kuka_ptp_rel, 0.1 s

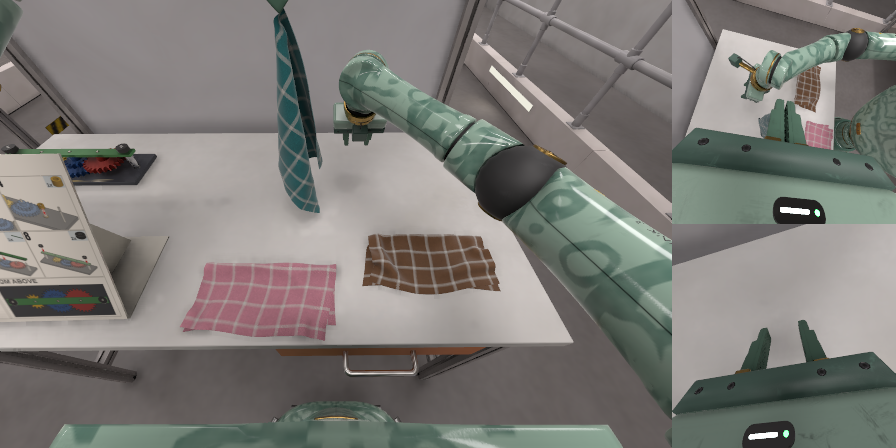R joints 86 2 -66 49 71 -92 71, 713 -51 967, 49 -1 -87, 0 -100 2, 40. L joints 112 22 -65 53 157 -113 -10, 590 77 1259, -1 -71 -70, -100 1 0, 2. Torso joints 301. Base. Head 0 52. Camera 156 0 1330, 62 0 -79, 0 -100 0

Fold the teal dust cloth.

L: GRIP(4.7)
